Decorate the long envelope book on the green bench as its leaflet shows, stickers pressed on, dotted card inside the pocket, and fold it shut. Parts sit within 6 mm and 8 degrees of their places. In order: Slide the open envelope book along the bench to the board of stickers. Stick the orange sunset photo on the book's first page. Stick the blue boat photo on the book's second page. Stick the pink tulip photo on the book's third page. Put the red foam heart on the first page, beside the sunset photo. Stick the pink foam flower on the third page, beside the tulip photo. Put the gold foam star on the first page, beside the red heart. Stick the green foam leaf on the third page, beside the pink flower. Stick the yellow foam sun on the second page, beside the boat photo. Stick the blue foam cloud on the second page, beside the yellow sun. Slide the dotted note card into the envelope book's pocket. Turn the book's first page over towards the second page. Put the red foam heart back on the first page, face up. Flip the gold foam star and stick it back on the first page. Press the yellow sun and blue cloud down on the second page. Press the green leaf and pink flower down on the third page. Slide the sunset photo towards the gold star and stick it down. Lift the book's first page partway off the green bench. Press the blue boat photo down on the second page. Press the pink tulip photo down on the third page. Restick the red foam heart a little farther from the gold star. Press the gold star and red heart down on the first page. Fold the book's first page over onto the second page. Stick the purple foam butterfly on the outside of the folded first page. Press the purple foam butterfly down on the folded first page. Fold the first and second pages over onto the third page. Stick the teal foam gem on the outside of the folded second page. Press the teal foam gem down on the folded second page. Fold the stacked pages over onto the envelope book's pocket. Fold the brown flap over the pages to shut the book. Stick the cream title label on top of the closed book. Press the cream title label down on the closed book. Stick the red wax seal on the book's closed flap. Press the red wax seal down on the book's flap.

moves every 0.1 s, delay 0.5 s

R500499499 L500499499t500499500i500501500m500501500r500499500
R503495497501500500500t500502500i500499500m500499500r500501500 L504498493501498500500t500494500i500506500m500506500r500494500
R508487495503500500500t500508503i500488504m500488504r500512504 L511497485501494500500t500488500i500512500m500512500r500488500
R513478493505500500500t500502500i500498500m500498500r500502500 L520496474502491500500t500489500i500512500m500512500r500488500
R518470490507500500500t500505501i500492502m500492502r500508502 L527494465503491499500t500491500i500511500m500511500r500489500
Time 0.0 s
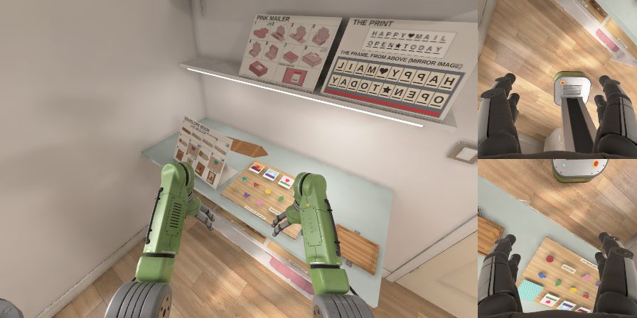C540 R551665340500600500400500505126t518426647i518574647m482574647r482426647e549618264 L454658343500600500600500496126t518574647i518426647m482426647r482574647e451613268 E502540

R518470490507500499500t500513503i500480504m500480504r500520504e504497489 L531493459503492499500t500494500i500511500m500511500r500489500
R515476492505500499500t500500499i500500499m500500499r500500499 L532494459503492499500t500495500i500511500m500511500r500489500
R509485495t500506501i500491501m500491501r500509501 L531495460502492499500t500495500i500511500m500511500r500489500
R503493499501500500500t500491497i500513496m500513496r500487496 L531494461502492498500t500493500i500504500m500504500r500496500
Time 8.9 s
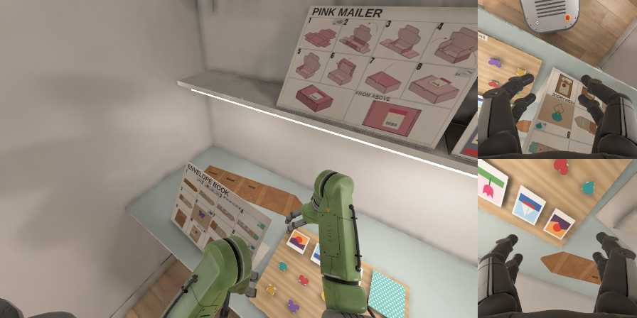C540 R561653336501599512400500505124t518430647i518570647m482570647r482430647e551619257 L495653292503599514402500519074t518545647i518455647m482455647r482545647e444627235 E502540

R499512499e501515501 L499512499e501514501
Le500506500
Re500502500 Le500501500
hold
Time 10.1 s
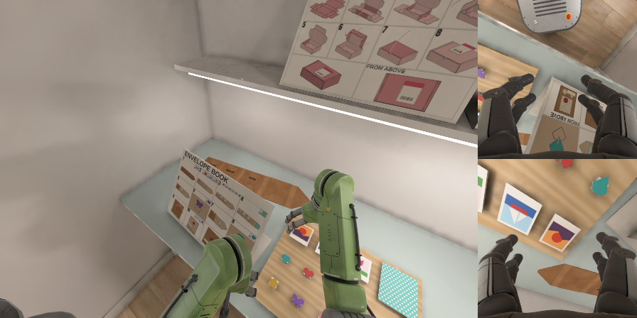C540 R561652336501599512400500504124t518430647i518570647m482570647r482430647e551618257 L495652292503599515402500519074t518545647i518455647m482455647r482545647e444625235 E502540

hold
hold
hold
hold
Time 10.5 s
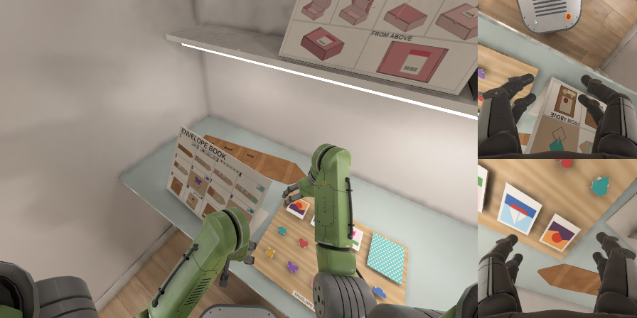C549 R558648339500599512400500502124t518430647i518570647m482570647r482430647e550614260 L494648294503599515402500517074t518545647i518455647m482455647r482545647e444622236 E501549

hold
hold
R500501510501502500500
R499502523501505500500
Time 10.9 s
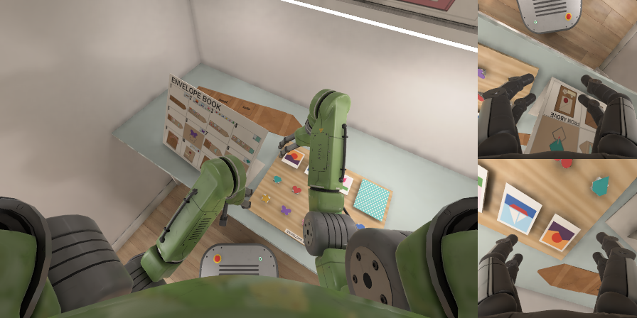C560 R556645344500599512400500500124t518430647i518570647m482570647r482430647e550611265 L492644298502599515401500515074t518545647i518455647m482455647r482545647e444618238 E500560

R499504537501508500500
R499505546502510499500
R498505550503511499500
R498505550503511499500
R498504549504511500500
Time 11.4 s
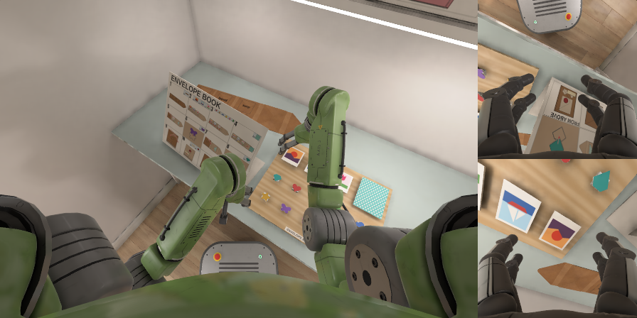C560 R556645349500599513400500503124t518430647i518570647m482570647r482430647e550611270 L492644298502599515401500515074t518545647i518455647m482455647r482545647e444618239 E500560

R498504549504511500500
R498505550504511499500
R498506549504510499500
R498510543504509500500
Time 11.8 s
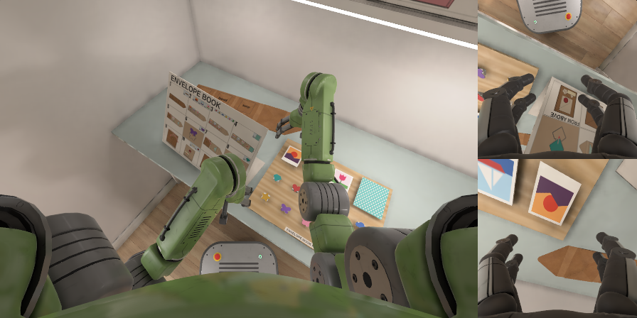C560 R555648366503599514401501517124t518430647i518570647m482570647r482430647e550610282 L492644297502599515401500515074t518545647i518455647m482455647r482545647e444618238 E500560

R498515534504507500500
R499521519503504500500
R500524506502502500500
R500521500
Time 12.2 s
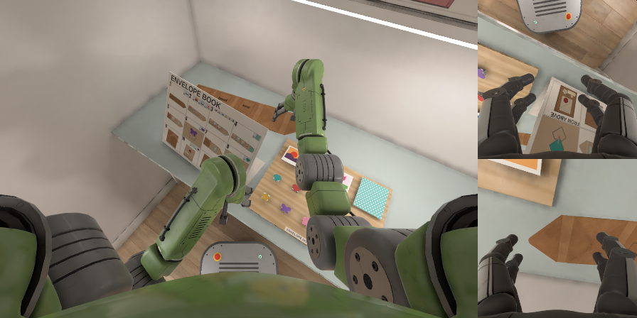C560 R555650388506599515405501532124t518430647i518570647m482570647r482430647e549606301 L492644297502599515401500515074t518545647i518455647m482455647r482545647e444618238 E500560

R500515499
R500508499
hold
hold
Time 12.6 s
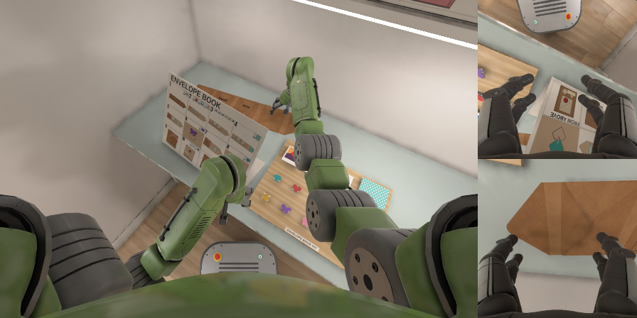C560 R554659400508598517408501540124t518430647i518570647m482570647r482430647e549601312 L492644297502599515401500515074t518545647i518455647m482455647r482545647e444618238 E500560

R507504497i500499500
R516505496
R526505493500499499500
R533505491i500496501
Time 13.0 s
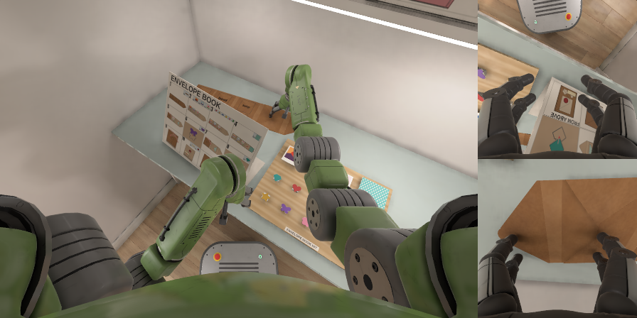C560 R554663401507598518409499540125t518430647i518571647m482570647r482430647e549602312 L492644297502599515401500515074t518545647i518455647m482455647r482545647e444618238 E500560

R537504489i500495502
R538504488t500501500i500494502
R537504487
R537505487i500493503
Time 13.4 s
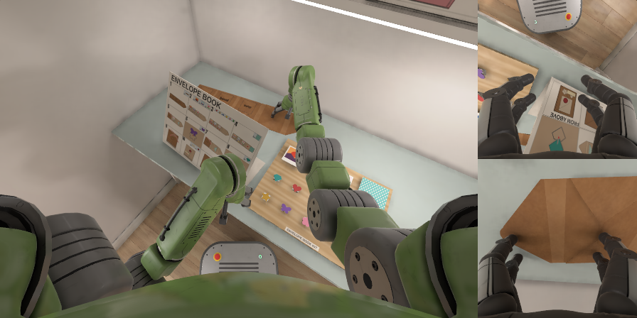C560 R559663400507598519408499540126t518429646i518573645m482570647r482430647e550603311 L492644297502599515401500515074t518545647i518455647m482455647r482545647e444618238 E500560

R536505485t500501501i500492503
R536505483499501500500i500491503
R536505483
R535505482500501499500i500490503
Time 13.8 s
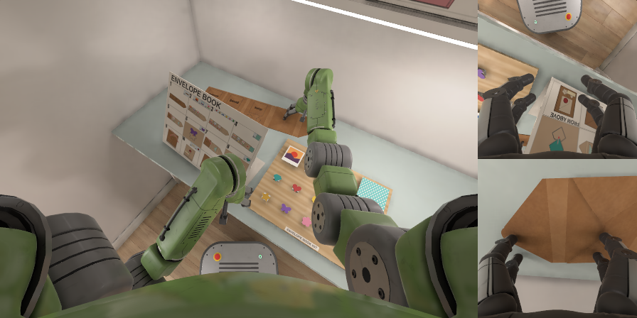C560 R575663396508598519408499539126t518430646i518573645m482570647r482430647e558605308 L492644297502599515401500515074t518545647i518455647m482455647r482545647e444618238 E500560

R535505481500502499500
R534505481t501500500i500490503
R534505480499502500500i500489503
R534505479499502500500
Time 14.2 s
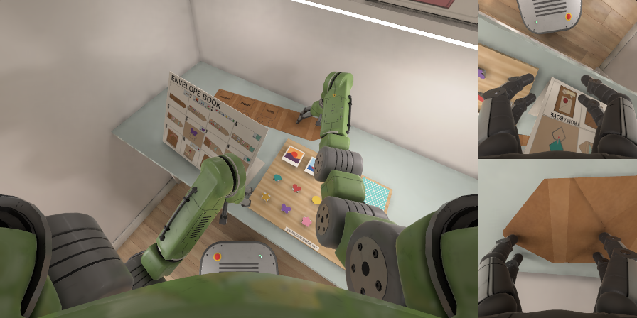C560 R588663391508598518408500540126t518430647i518573646m482570647r482430647e563607305 L492644297502599515401500515074t518545647i518455647m482455647r482545647e444618238 E500560

R534505479500502499500i500489503
R533505479500502499500
R533505478499502499500
R532505478499502500500i500497502
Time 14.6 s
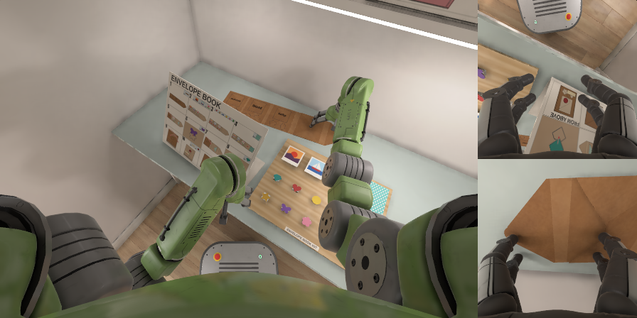C560 R602663384508598519409499542126t518430647i518572646m482570647r482430647e569608301 L492644298502599515401500515074t518545647i518455647m482455647r482545647e444618238 E500560

R532505477500502499500
R531505477500503499500i500497501
R531505476t500498499i500497501
R531505476499502500500
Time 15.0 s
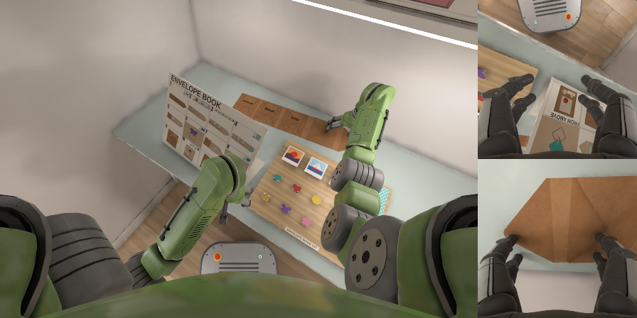C560 R617663375509598518411499545121t519430647i518567647m482570647r482430647e576609296 L492644298502599515401500515074t518545647i518455647m482455647r482545647e444618238 E500560

R530505475499502500500i500497501
R530505475500502500500t500497499i500497500
R530505475500502500500
R529505474499503500500t500497499i500498500
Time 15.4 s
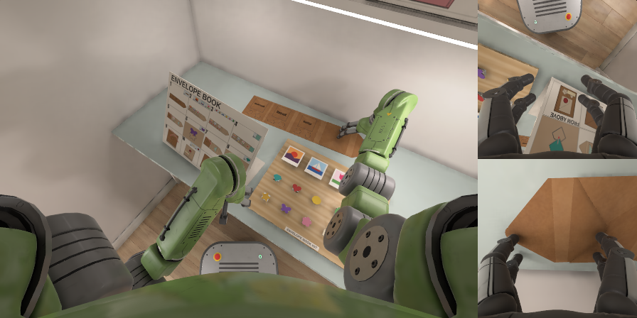C560 R629663368510598518412500548121t519432647i518568647m482570647r482430647e580610293 L492644298502599515401500515074t518545647i518455647m482455647r482545647e444618238 E500560

R529504474
R529504474500502499500t500497500i500499501
R528504473500502499500
R527504472i500499501
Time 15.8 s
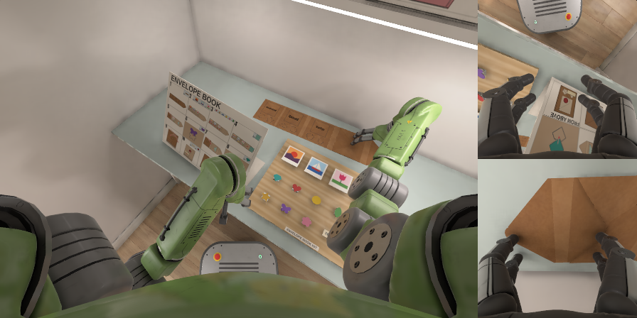C560 R642663359510598518413499550121t518431647i518568647m482570647r482430647e585610290 L492644298502599515401500515074t518545647i518455647m482455647r482545647e444618238 E500560

R527505472500501500500t500495499
R527505472500502500500t500495498i500499500
R527505471i500501500
R526505470
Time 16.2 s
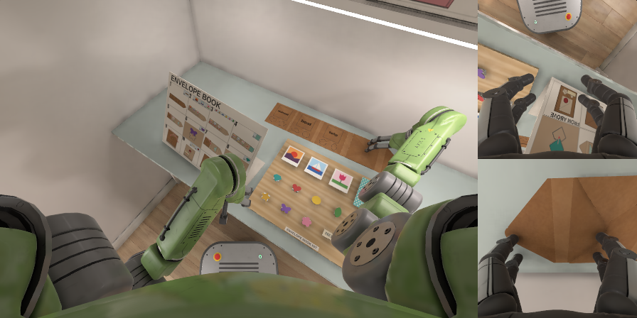C560 R654663349510598517415500553122t518432647i518569647m482570647r482430647e591609286 L492644298502599515401500515074t518545647i518455647m482455647r482545647e444618238 E500560

R525505470t501495498
R523505470i500501500
R519504474t501495499
R515504479
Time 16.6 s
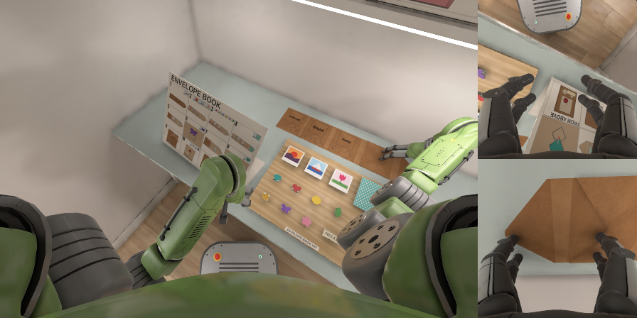C560 R665663338511598517416500555121t518431647i518568647m482570647r482430647e597608282 L492644298502599515401500515074t518545647i518455647m482455647r482545647e444618239 E500560

R508504487t500495499
hold
Rt500494498i500501499
hold
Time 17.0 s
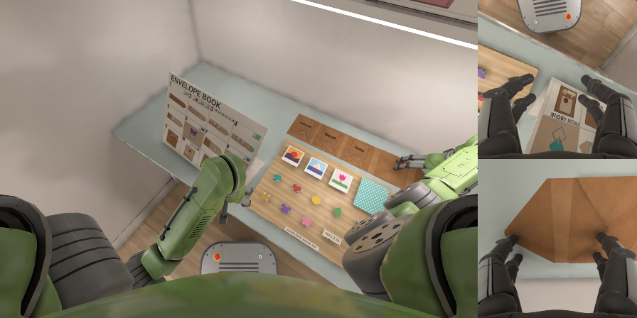C560 R676663327511598517416500555123t519431646i518570647m482570647r482430647e602606277 L492644298502599515401500515074t518545647i518455647m482455647r482545647e444618239 E500560

R499504498t500497499i500499500m500498500r500502500
R499500498t500499500i500493500m500492500r500508500
R499495498i500488500m500489500r500511500
R499484498i500488500m500489499r500511499
R496474500t500501500i500488500m500490499r500510499
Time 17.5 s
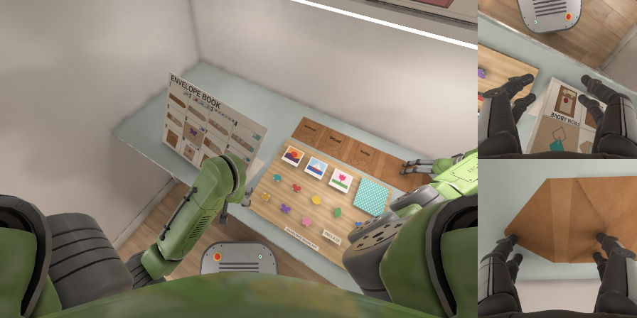C560 R679663323511598517416500555123t518430647i518569647m482570647r482430647e604605275 L492644298502599515401500515074t518545647i518455647m482455647r482545647e444618238 E500560

R481471503i500488500m500489500r500511500
R464476507501500499500t500503500i500499500m500499500r500501500
R452486510t500515503i500484501m500483501r500517501
R446495512501500500500t500528504i500467497m500467497r500534497
R443500512501500500500t500535502i500454491m500454491r500546491
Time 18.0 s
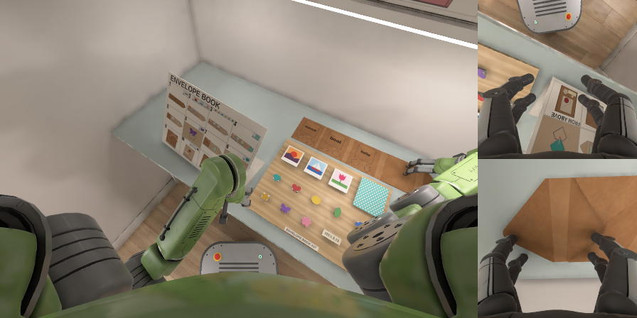C560 R678659322511598517416500555113t518429647i518558647m482557647r482443647e603604275 L492644297502599515401500515074t518545647i518455647m482455647r482545647e443618238 E500560

R444500512502500500500t500536494i500458485m500458485r500542485
R444500512502500500500t500499496i500522502m500522502r500477502
R443500512501500500500i500536507r500464507
R443500512501500500500
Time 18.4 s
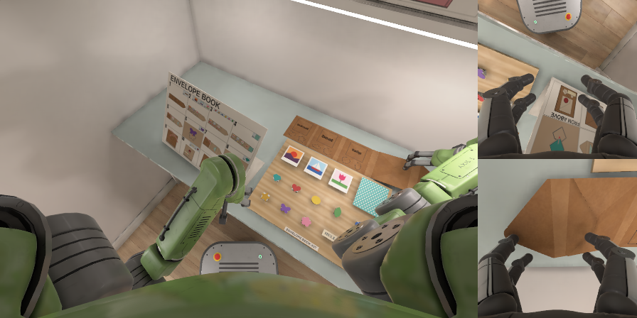C560 R666651326513598518416501555100t518434647i518550647m482550647r482450647e595608274 L492644298502599515401500515074t518545647i518455647m482455647r482545647e443618238 E500560

R443500513502499500500t500494500
R442500513502499500500
R443500512501500500500
R444500512501500500500
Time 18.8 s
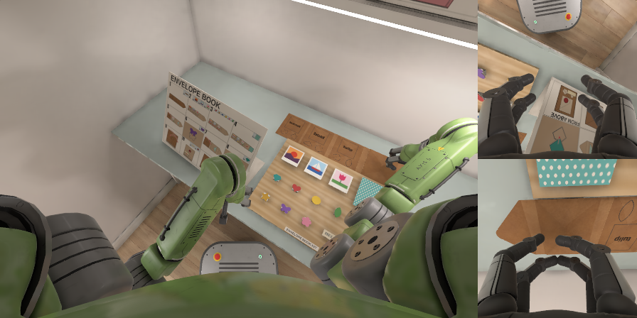C560 R643651331514597521417500555021t518472646i518508639m482509640r482491640e579617271 L492644298502599515401500515074t518545647i518455647m482455647r482545647e444618238 E500560

R443500512502500500500
R444500512502500499500
R444500512
R444499512502499500500
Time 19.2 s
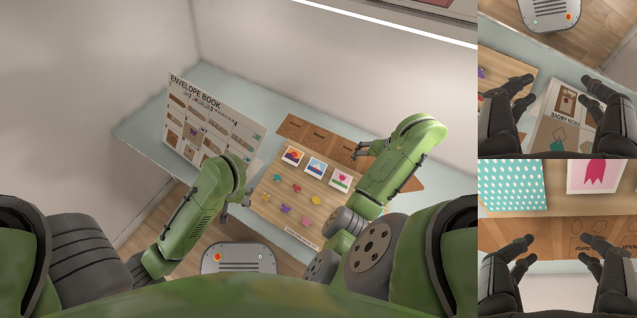C560 R619651337516596523416500555073t518455647i518544647m482544647r482456647e565622267 L492644298502599515401500515074t518545647i518455647m482455647r482545647e444618238 E500560

R444499512502499500500
R445499512502500500500
R446500511502500500500
R455506509
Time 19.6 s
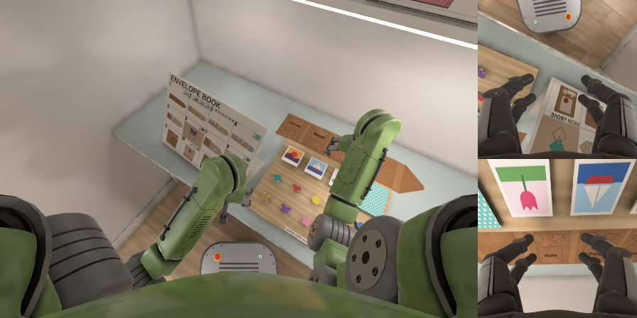C560 R595651342517595525417501555074t518455647i518545647m482544647r482455647e556625263 L492644298502599515401500515074t518545647i518455647m482455647r482545647e444618239 E500560

R468511507501500500500
R483514503
R495514500
R500509499
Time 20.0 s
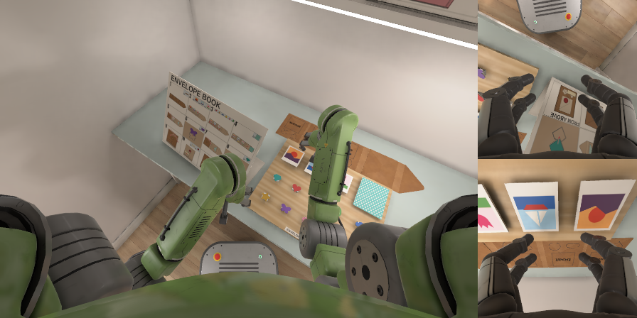C560 R572651348519594527417501555074t518455647i518545647m482545647r482455647e550626262 L492644298502599515401500515074t518545647i518455647m482455647r482545647e444618239 E500560

hold
hold
hold
R499501499500499500500t500506500i500495500m500494500r500506500
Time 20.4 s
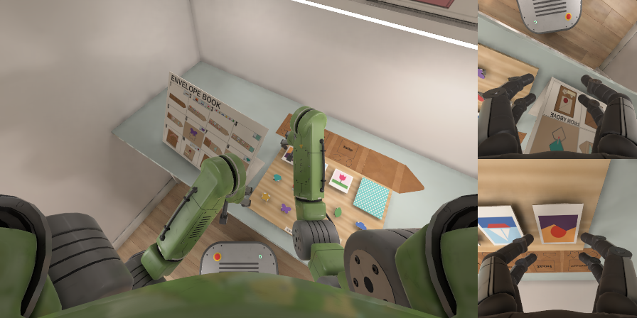C560 R558655351520594528417501556074t518455647i518545647m482545647r482455647e547628263 L492644298502599515401500515074t518545647i518455647m482455647r482545647e444618238 E500560

R499503499t500511500i500489500m500489500r500511500
Rt500512500i500488500m500488500r500512500
Rt500500499i500501500m500488500r500512500
Rt500503499i500496499m500498499r500502499
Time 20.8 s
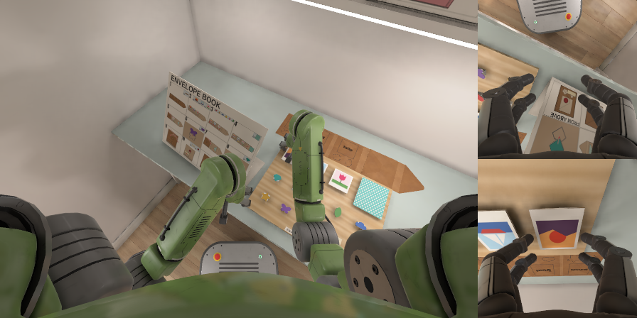C560 R558657351519594528417500555074t518455647i518545647m482545647r482455647e547629262 L492644298502599515401500515074t518545647i518455647m482455647r482545647e444618238 E500560

Rt500506499i500490499m500497499r500503499
hold
Rt500509499i500488499m500496499r500504499
hold
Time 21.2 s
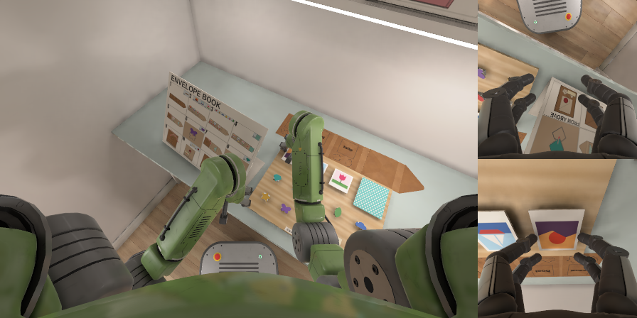C560 R557658351519594529416500555063t518461647i518540647m482534647r482466647e547629262 L492644298502599515401500515074t518545647i518455647m482455647r482545647e444618239 E500560

hold
Rt500508500i500488499m500495500r500505500
Rt500507500i500489499m500494500r500506500
hold
R501502499t500507499
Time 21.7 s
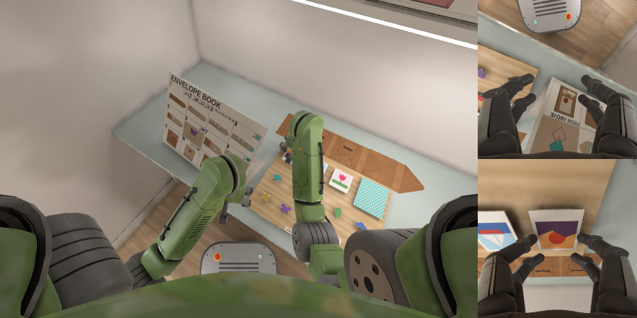C560 R557658351519594529416500555061t518462646i518539647m482530646r482470646e547629262 L492644298502599515401500515074t518545647i518455647m482455647r482545647e444618239 E500560

hold
R500501499
R500500499
R500498499
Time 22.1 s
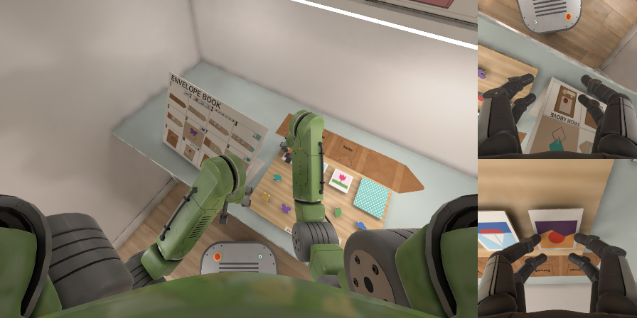C560 R557657351519594529416500555051t518467646i518534646m482525645r482475645e548629262 L492644298502599515401500515074t518545647i518455647m482455647r482545647e444618239 E500560

R501492499
R502485502
R510483514
R519486528
R526491538
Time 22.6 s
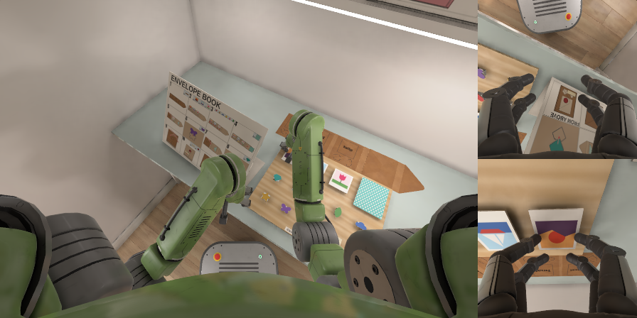C560 R557657351519594528416500555051t518468646i518535647m482522645r482478645e547629262 L492644298502599515401500515074t518545647i518455647m482455647r482545647e444618238 E500560

R528497542
R529499543501500500500
R529498543
R529498543
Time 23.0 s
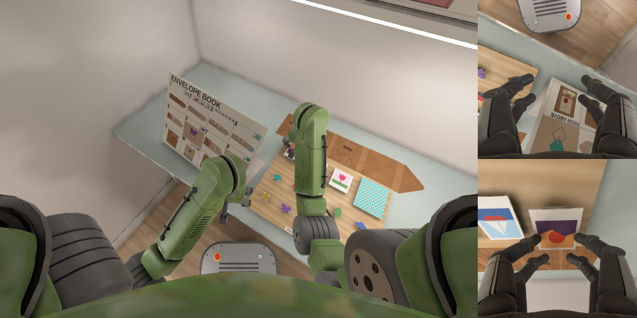C560 R560652355519594529416500555051t518468647i518534647m482522645r482478645e548627266 L492644298502599515401500515074t518545647i518455647m482455647r482545647e444618239 E500560

R528499541
R523505534
R517511525
R510516514
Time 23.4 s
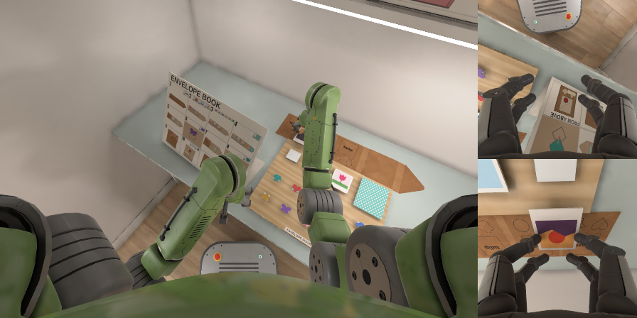C560 R572651373519594528416500555051t518468647i518534647m482522645r482478645e552622282 L492644297502599515401500515074t518545647i518455647m482455647r482545647e444618238 E500560

R504518505
R500513500
hold
hold
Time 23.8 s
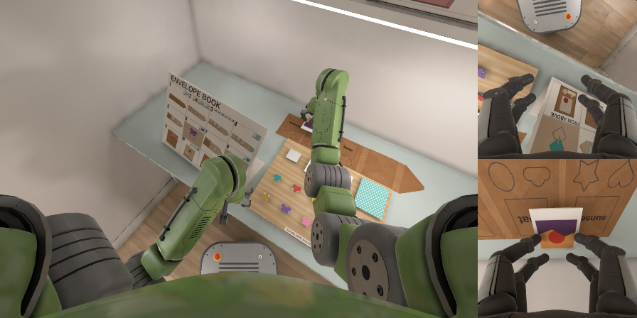C560 R583653389518594528416500555051t518468647i518534647m482522645r482478645e557614297 L492644297502599515401500515074t518545647i518455647m482455647r482545647e444618238 E500560

hold
R499489499
R496479500
R481478505
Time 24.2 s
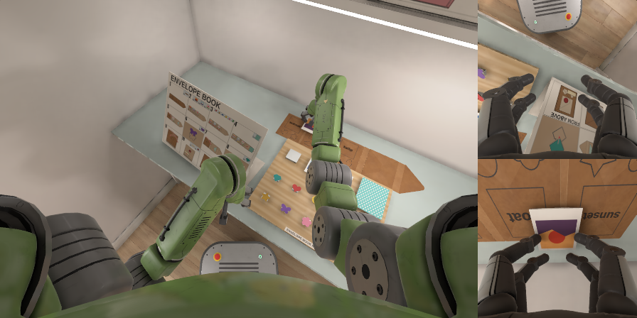C560 R585659392519594529416500555051t518468647i518534647m482522645r482478645e558614299 L492644297502599515401500515074t518545647i518455647m482455647r482545647e444618238 E500560

R465485511500501500500
R460497512
R465508510
R478516506
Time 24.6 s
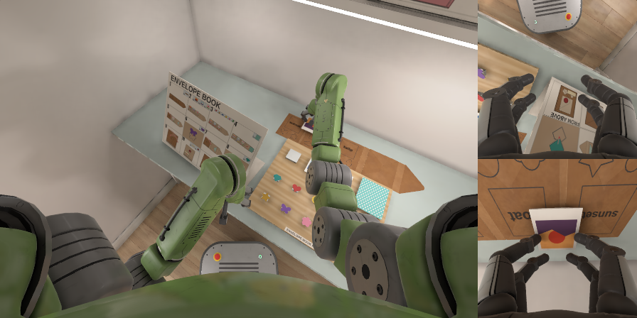C560 R584656392519594529416500555051t518468647i518534647m482522645r482478645e558614299 L492644297502599515401500515074t518545647i518455647m482455647r482545647e444618238 E500560

R491519502
R498514499
hold
hold
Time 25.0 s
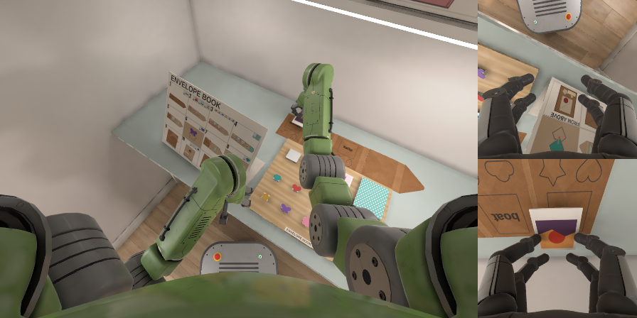C560 R571652396519594528417500555051t518468647i518534647m482522645r482478645e554611303 L492644297502599515401500515074t518545647i518455647m482455647r482545647e444618238 E500560

hold
R500503498
R501508497500499500500
R502509498
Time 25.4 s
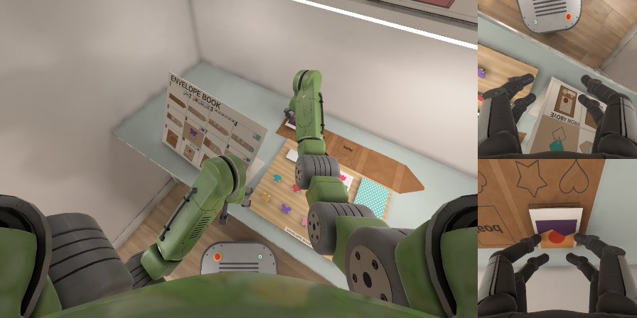C560 R567659397519594529417500555051t518468647i518534647m482522645r482478645e551612303 L492644297502599515401500515074t518545647i518455647m482455647r482545647e444618238 E500560

R501506499
R500505499
R499507498
R499508498
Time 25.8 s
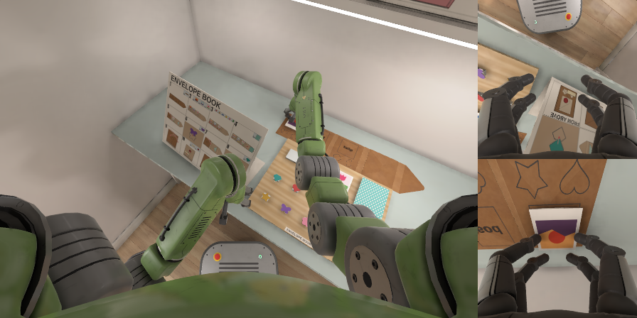C560 R567660397519594529417500555051t518468647i518534647m482522645r482478645e551613303 L492644297502599515401500515074t518545647i518455647m482455647r482545647e444618238 E500560

hold
hold
R501506498
R502505497
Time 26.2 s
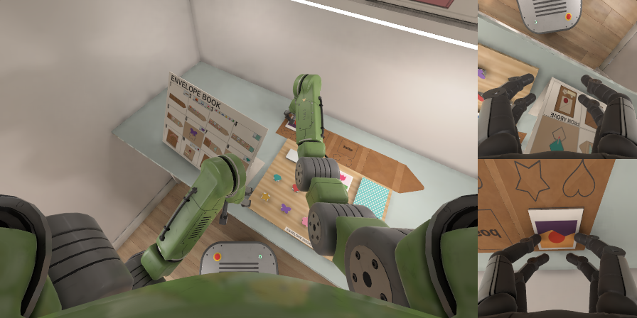C560 R568662397519594529416500555051t518467647i518534647m482522645r482478645e551614303 L492644298502599515401500515074t518545647i518455647m482455647r482545647e444618239 E500560

R506505495
R511505493
R514505492
R516505492
R517505491
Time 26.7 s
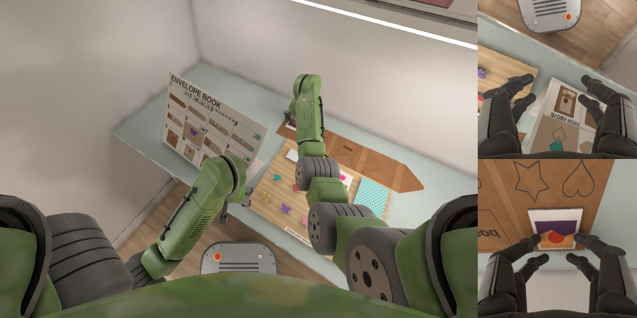C560 R568662398518594529416499555051t518467646i518534646m482522645r482478645e552613303 L492644298502599515401500515074t518545647i518455647m482455647r482545647e444618239 E500560

R516505491
R516505492
R514505492
R510505494
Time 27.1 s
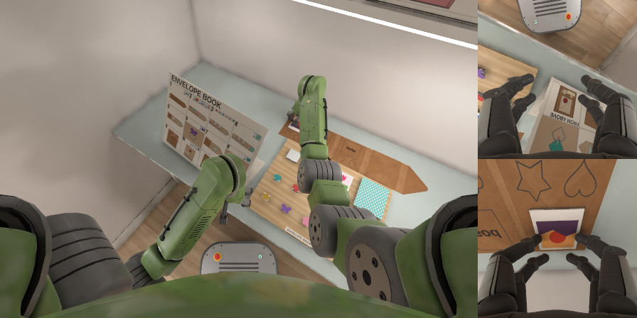C560 R572662396518594529416499555051t518469646i518536646m482522645r482478645e553615302 L492644297502599515401500515074t518545647i518455647m482455647r482545647e444618238 E500560

hold
hold
hold
R501504498t500505499i500489498m500501500r500499500
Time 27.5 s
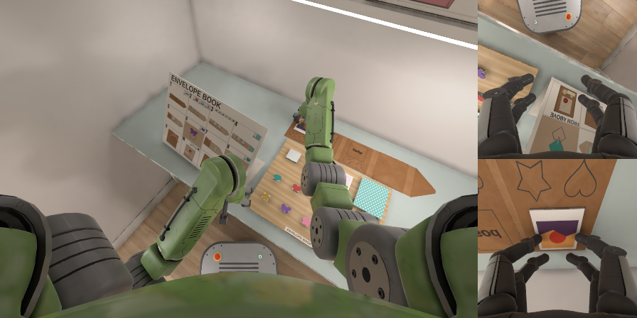C560 R578662393518594529416499555051t518469646i518536647m482522645r482478645e556616300 L492644298502599515401500515074t518545647i518455647m482455647r482545647e444618238 E500560

R501503498t500501500i500494500m500507501r500493501
R501502498t500496500i500499500m500513501r500488501
R501501498t500494500i500501500m500513501r500487501
R501496498t500493501
R500490498t500494500i500501500
R499478499t500498500
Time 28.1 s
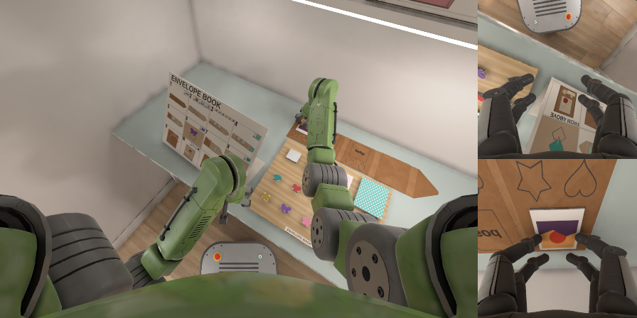C560 R580662392518594529416499555051t518469646i518536646m482523645r482477645e557616299 L492644298502599515401500515074t518545647i518455647m482455647r482545647e444618238 E500560

R499469499
R500468500t500501500
R500474500
R500485499t500501500
